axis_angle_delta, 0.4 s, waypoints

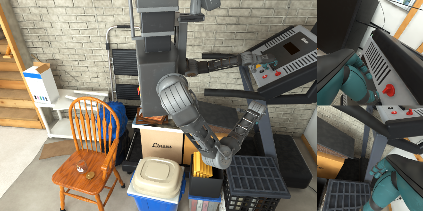R 542 1 1088, 0 0 -100, 64 77 0, 91, tips 15 -7 125, 21 100 126, 4 100 125, -13 101 122. L 800 321 1309, 63 35 -70, -78 22 -59, 18, tips 15 -24 125, 15 -70 126, 6 -43 74, -10 -40 66. Base. Camera -102 -906 1931, 9 82 -57, 99 -13 -2

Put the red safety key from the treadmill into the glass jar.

right position: 0.0 0.0 0.0; gripper: 9.2; thumb: 0.1 -0.1 0.0; index: 0.0 0.1 0.0; middle: 0.0 0.0 0.0; ring: 0.0 0.0 0.0
left position: 6.3 2.9 -4.4; rotation: 0.78 -0.23 0.58 10.0; gripper: 1.8; thumb: 0.0 0.0 0.0; index: 0.0 0.0 0.0; middle: 0.0 0.0 0.0; ring: 0.0 0.0 0.0
base: 0.0 0.0 0.0
